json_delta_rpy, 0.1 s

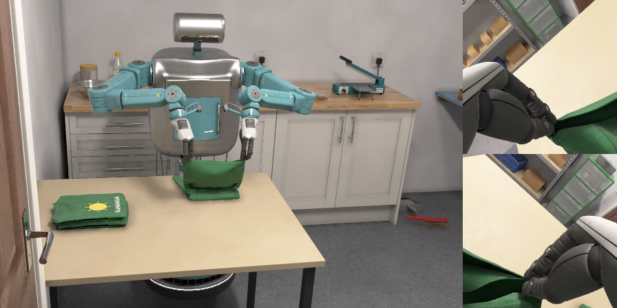R 560 -99 181, 0 8 -100, 100 4 0, 0, tips 14 35 126, 21 49 125, 4 48 126. L 560 103 181, 0 -8 -100, -100 5 0, 0, tips 14 -43 124, 22 -49 125, 4 -47 125. Base. Camera 2294 -354 856, -91 22 -35, 21 98 5

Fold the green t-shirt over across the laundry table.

{"base": {"forward": 20.1, "left": 0.0, "turn_left": 0.0}}
